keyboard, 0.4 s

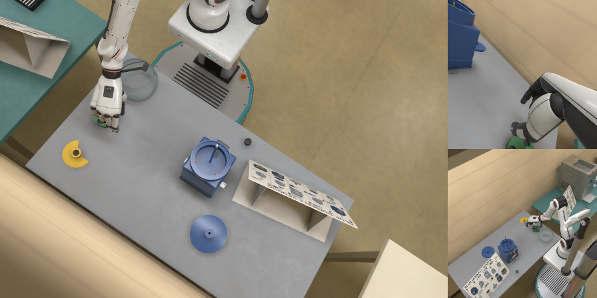R -211 1406 515, 2 98 -18, -16 -17 -97, 35, tips 21 28 177, 21 105 178, 8 62 105, -14 57 94, -30 56 85. Base. Camera 2263, 13 95 28, 99 -14 0

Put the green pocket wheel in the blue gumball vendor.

> a74 f16 w53 k2 e19 l16
